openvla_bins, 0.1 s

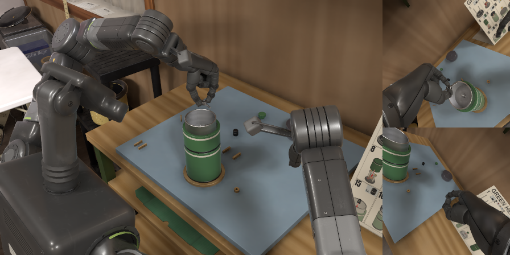R 223 99 797, 5 81 59, 34 -57 75, 0, tips 33 78 95, 29 110 122, 5 40 64, -10 38 59, -22 37 54. L 31 -68 945, 7 80 59, -87 34 -37, 3, tips 16 -33 124, 16 -59 125, 7 -45 63, -11 -43 56, -22 -42 51. Base. Camera 745, -6 -81 -59

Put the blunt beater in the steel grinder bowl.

128 128 128 128 128 128 0 128 128 128 128 128 128 128 128 128 128 128 128 128 128 128 126 135 129 128 119 123 0 128 128 128 128 128 128 128 128 128 128 128 128 128 128 128 128 128 128
